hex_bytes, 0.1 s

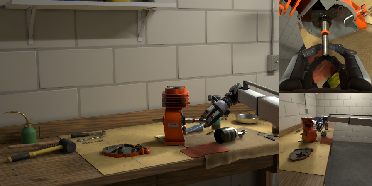R 314 425 1906, -77 57 -30, 14 60 79, 12, tips 18 -14 145, 18 14 145, -18 4 146, -18 -5 146. Camera 531, 0 14 99, 100 2 0

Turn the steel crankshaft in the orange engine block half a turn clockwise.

800800800800800800FFF7FB75287C8008DF8C68008E58F28007218F0
